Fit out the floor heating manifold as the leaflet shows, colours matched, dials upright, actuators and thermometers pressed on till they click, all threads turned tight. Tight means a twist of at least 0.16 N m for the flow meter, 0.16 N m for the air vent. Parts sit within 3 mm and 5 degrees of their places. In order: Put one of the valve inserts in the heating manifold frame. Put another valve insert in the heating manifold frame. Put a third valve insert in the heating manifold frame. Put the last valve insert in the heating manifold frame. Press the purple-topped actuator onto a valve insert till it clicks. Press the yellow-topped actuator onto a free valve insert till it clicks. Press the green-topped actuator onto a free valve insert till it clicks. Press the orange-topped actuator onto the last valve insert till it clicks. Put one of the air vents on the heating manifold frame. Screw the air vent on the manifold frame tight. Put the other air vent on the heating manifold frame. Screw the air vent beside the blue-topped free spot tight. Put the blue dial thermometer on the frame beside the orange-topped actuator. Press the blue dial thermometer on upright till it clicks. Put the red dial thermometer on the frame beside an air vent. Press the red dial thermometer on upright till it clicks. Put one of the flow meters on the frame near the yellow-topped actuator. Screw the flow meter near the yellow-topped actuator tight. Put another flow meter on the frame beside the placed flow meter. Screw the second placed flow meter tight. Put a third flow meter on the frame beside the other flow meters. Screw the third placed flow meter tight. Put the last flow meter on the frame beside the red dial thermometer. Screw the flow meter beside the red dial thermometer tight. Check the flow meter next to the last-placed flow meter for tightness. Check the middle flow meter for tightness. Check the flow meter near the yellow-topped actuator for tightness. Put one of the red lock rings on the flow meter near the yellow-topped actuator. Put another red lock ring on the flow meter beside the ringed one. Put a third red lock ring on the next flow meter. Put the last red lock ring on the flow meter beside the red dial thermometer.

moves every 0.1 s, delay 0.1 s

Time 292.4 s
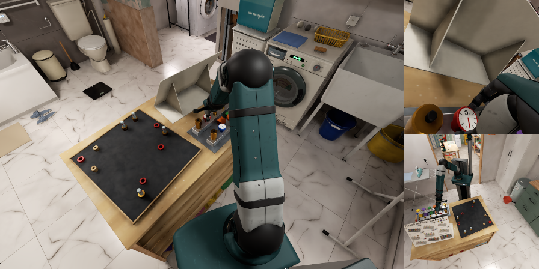C552 R504673419497600500488500599022t515521625i515573626m507544574e522554334 E482552

Rt500504499i501493498
Rt500509498i501488497m500500498
Rt501515497i502482496m500500497
R500500500500499499500t501516497m500500497
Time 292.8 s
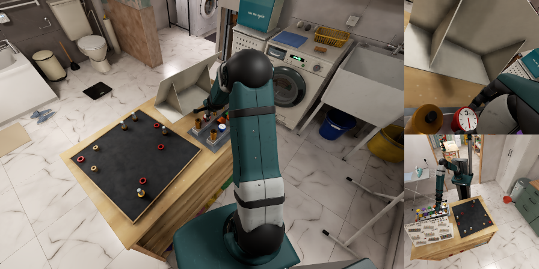C552 R504673419497600500488500599020t515522624i515571625m507544572e522554334 E482552

R500500499501497498500m500500497
R500500499501496497500m500500497
R500500500500497498500m500500497
R500500500i502483496m500500497
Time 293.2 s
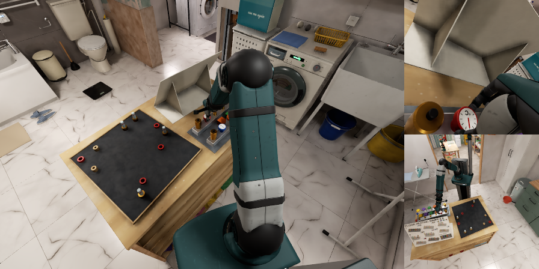C552 R504673419500600500484499599020t516522624i515571625m507544569e522554334 E482552

hold
Rm500500497
R500500499500499499500t501521495i503478494m500500497
R500500499500498498500t501525493i504474492
R500501500500497498500t501526492i504472491m500501498
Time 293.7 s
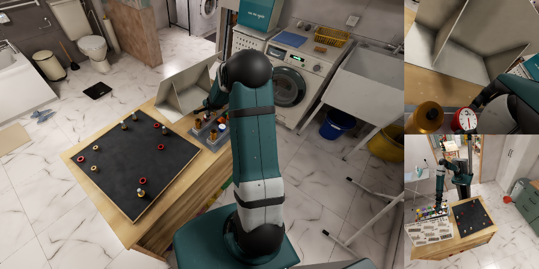C552 R504673419500600500483500599020t516522624i515571625m507544565e522554334 E482552

R500503500
R500505500m500501499
R500507499
R500509499
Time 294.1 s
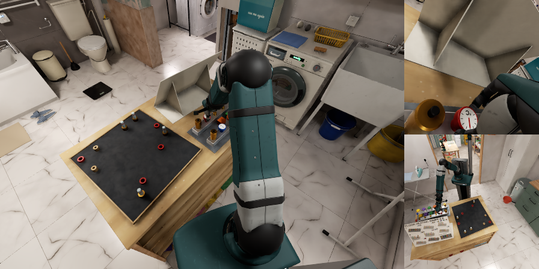C552 R504674419502600501481500598020t516523624i514570625m507545563e522554335 E482552

R500511499
R500513500
R501514499
R501514499
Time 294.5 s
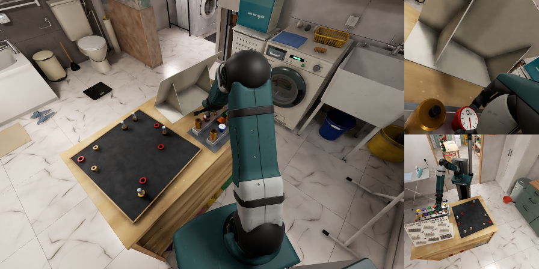C551 R504674420502600501481499598020t515522624i514570625m507545563e522555336 E482552

R500501502500500500500
hold
hold
hold
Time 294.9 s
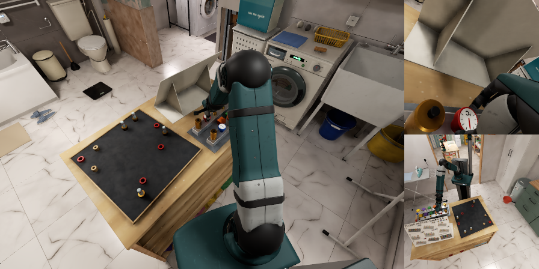C552 R504674420502600501481499598021t515521624i514569625m507545563e522555335 E482552

hold
hold
R500500501
hold
hold
hold
R500500500
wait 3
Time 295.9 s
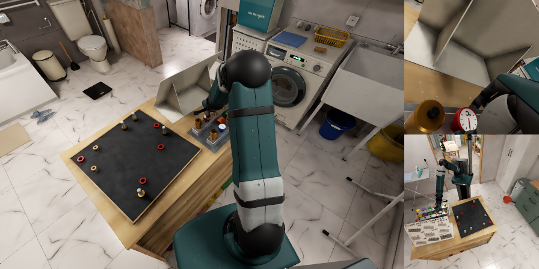C552 R504674420502600501481499598023t516519624i515570625m507545563e522555335 E482552

Rt502525494i504477493
Rt501511498i502489498
Rt500499500i500501500
Rt500497500i500503500
Rt500496500i500504500
Rt500493500i500509500m500499504
Rm500500506
Rt500497500m500500506
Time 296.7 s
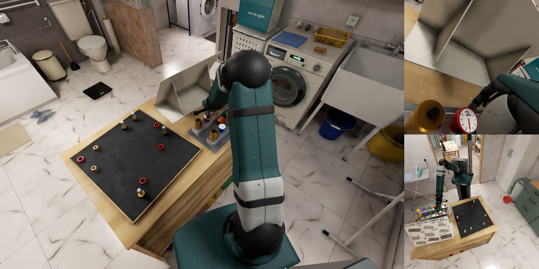C552 R504674420502600501481499598032t515514624i515578625m507544566e522555335 E482552

Rm500500506
Rt500501500m500499505
Ri501500500
R500500500500501501500m499500502
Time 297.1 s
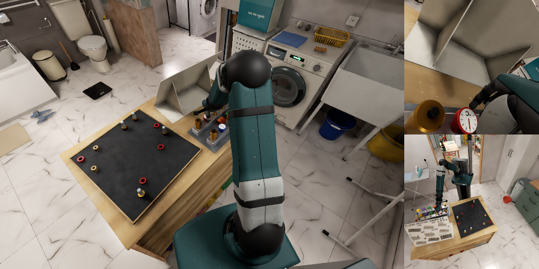C552 R504674420502600501481499598033t515514624i515580625m507544573e522555335 E482552

R500500500499503502500
Rm500500501
hold
hold
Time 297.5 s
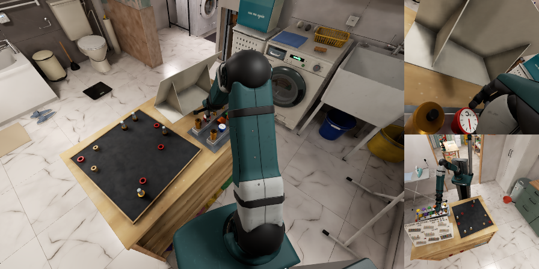C552 R504674419500600500484500599033t515514624i515580625m506544574e522555335 E482552

R500486500i500501500
R498472499
R487463496500498500500
R473465492500495500500
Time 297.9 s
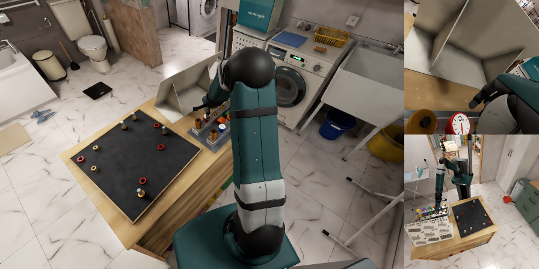C552 R500663419500600501482499598033t515514624i515580625m506544574e522550330 E482552

R459476488500492500500
R450490485500490500500
R446502484499489500500
R445508485500489500500
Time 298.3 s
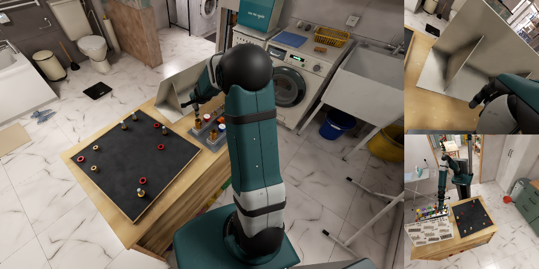C552 R481659412500600500468500595033t515514624i515580625m506544574e516547325 E482552

R444512485500489500500
R445514484500489500500
R445515484500489500500
R448516484500490501500
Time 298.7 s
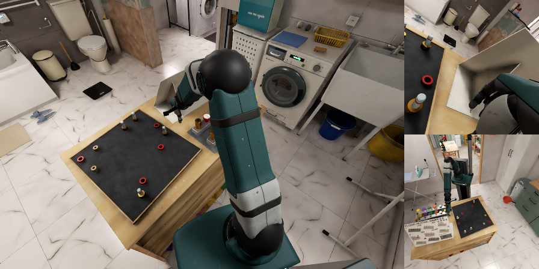C552 R460665406500600501453500588033t515514624i515580625m506544574e507551326 E482552

R457516487500492501500
R469514490500495501500
R483509494500497501500
hold
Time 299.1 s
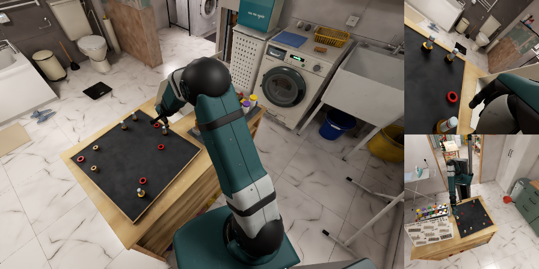C552 R450670403500600500448500585033t515514624i515580625m506544574e500555327 E482552

R498500499
R499500500500500500500
hold
R500502500t500506500i500494500
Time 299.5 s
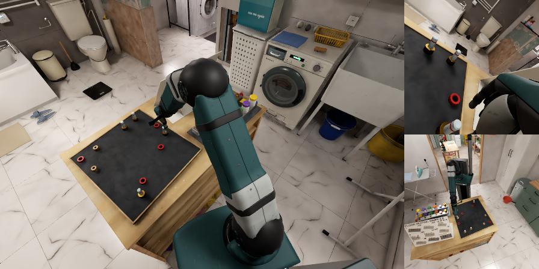C552 R449670403500600500448499585033t515514624i515580625m506544574e500555327 E482552

R500509499t500502500i500498500
R500517498t500511499i500490499m500500498
R499520499t500504500i500495500m499500500
R500519500t500504500i500495500
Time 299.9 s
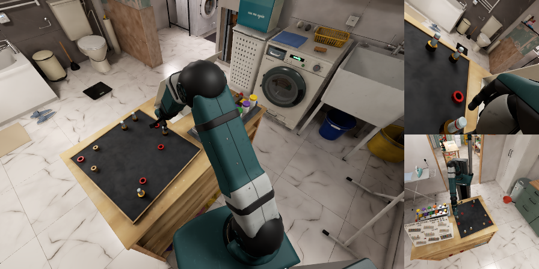C552 R449676402500600500448500585021t516521624i515572625m506544573e499558329 E482552

R500512500t500502500i500497500m500500501
Rt500504499i500495499
Rt501514497i502485497m500500498
Rt500502500i500498500m500500501
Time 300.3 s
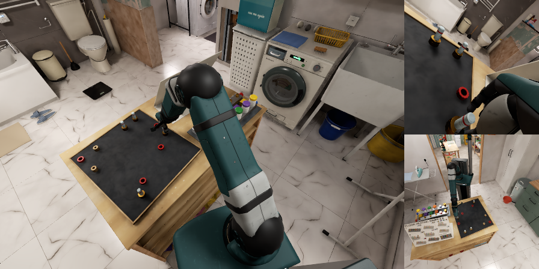C552 R449679402500600500448500585014t516526623i516566624m506543573e498560330 E482552

Rt499500501i499500501m500500501
Rt499498502i499501502
Rt499501501i499498501
Rt500504500i500495500
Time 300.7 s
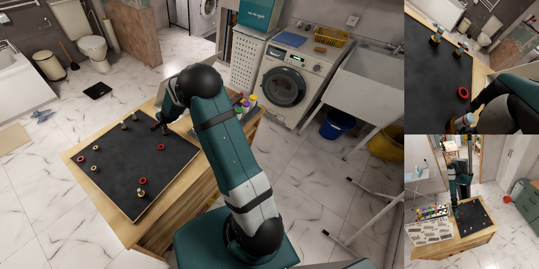C552 R449679402500600500448499585012t515527624i515565626m506543574e498560330 E482552

Rt500506500i500494500
Ri500494500
Rt500504500i501494500
Rt500501500i500497499
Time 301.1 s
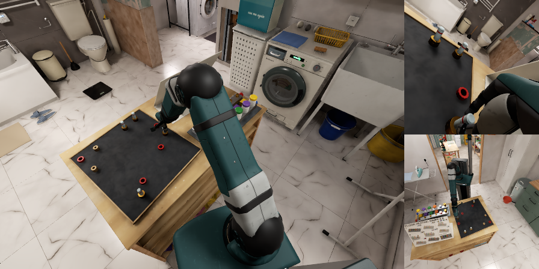C552 R449679402500600500448499585005t515532625i516560626m506543574e498560330 E482552

Rt500506498i501492497m500500499
Rt501512496i502487495m500500497
R500498500t502517494i503485494
R502485501m500500497
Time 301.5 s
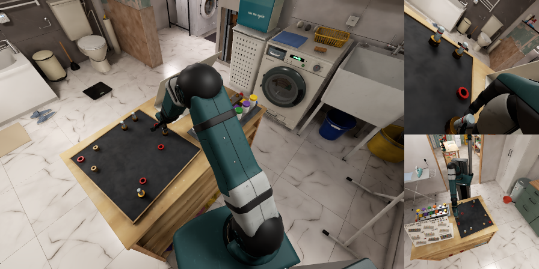C552 R449679402500600500448499585003t515533624i516558625m506544572e498559330 E482552

R505471504500501500500i502485495m500500497
R517462510500503500500t501515495m500500497
R529462518500506500500i502484494m500500497
R539471526499509500500
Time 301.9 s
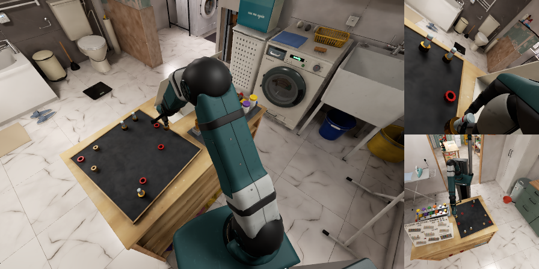C552 R457664408500600501453499588002t515533624i516558626m506544568e504553326 E482552

R545481530499510500500m500500497
R549489532500510500500
R551494532500510500500
R552497533500511500500m500500497
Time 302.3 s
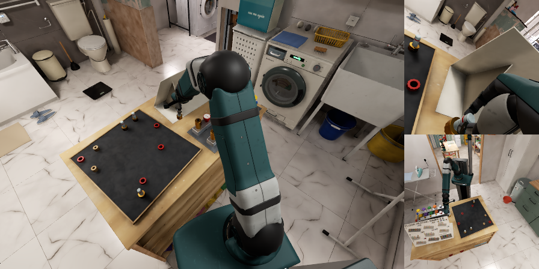C552 R476660421500600500467500594003t515533624i516558626m506544566e511552329 E482552

R551498533500510500500
R551499533500510500500
R551499532500510500500m500501498
R552498533500509500500
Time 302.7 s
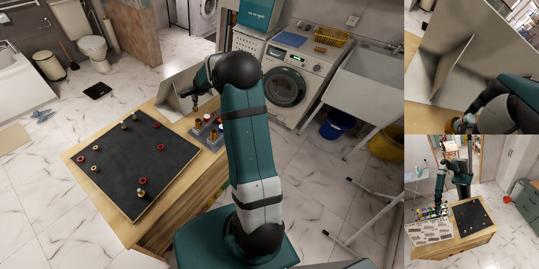C552 R493659432500600499479500598003t515533624i516558626m507544564e519555335 E482552

R552498532501509499500
R552499532501509500500
R552499532501509500500
R551499532500508500500
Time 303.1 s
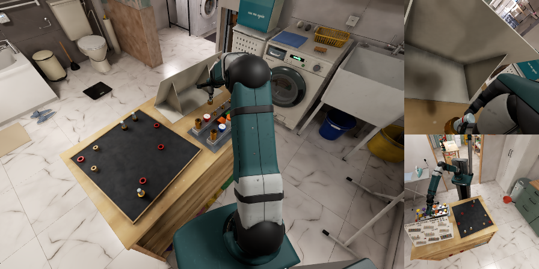C552 R516659448500600500493500600003t515533624i516558626m507545563e526562342 E482552

R551499532500508500500
R551499532501508500500
R551500532501508500500
R551502531501507500500
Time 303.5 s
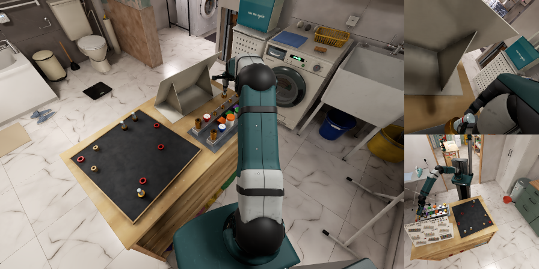C552 R534658460500600500504500600003t515533624i516558626m507545563e534572349 E482552

R548505530500506500500
R538510524500505500500
R527514516501503500500
R514510508
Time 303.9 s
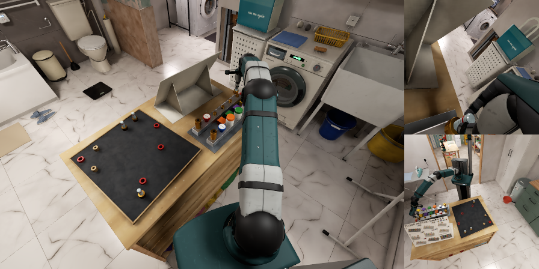C552 R550663470500600499511501599003t515533624i516558626m507545563e540588356 E482552

hold
R501499500501500500500
hold
hold
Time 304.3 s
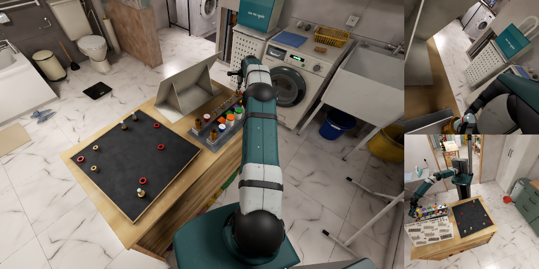C552 R550663470500600500511500599003t515533624i516558626m507545563e541589356 E482552

hold
R500501501
R500503501
R500505501
R500505501
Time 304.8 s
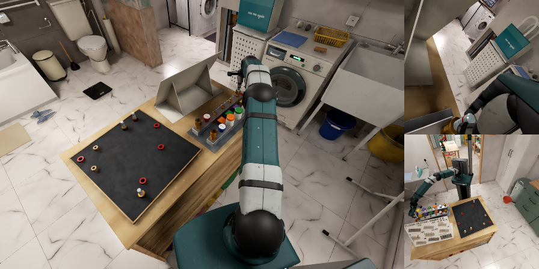C552 R551664471500600500511500599003t515533624i516558626m507545563e541590356 E482552

R500505500
R500506499
R500506499
R500504499
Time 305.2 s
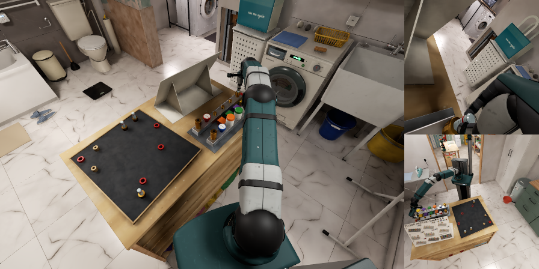C552 R551667471500600500511500599003t515533624i516558626m507545563e541591357 E482552

R500502499
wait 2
Ri502486495m500500501
Rt500501499i500499499m500500502
Rt500495500i500505500
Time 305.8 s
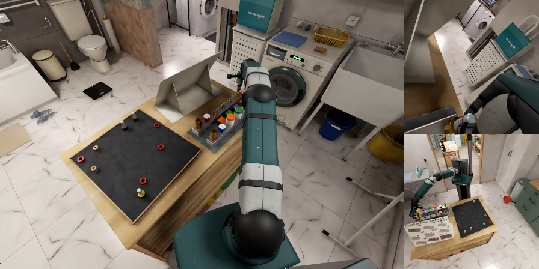C552 R551667471500600500511500599005t515532624i516559625m507545564e541591357 E482552

Rt497496500i503504500m500500503
Rt492498500i507501500
Rt489503500i511497500m500499502
Rt489505500i510495500m500500502
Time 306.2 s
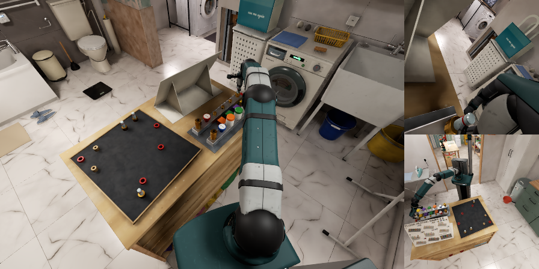C552 R551667471500600500511500599008t509530624i522561625m507545566e541591357 E482552

Rt496508500i505493499
Rt504511499i497489498
Rt511515497i493484495m500500501
Rt514510498i494488496
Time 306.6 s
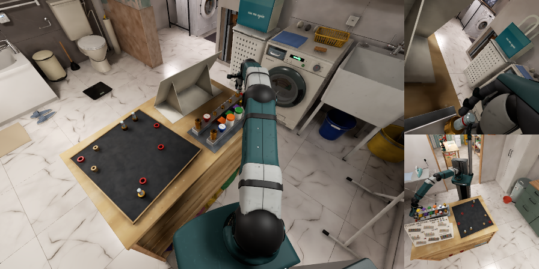C552 R551667471500600500511500599000t506538624i525554625m507545568e541591357 E482552

hold
Rt513510498m500500501
R500500500t513512497i496488495
Rt513513496i496487494
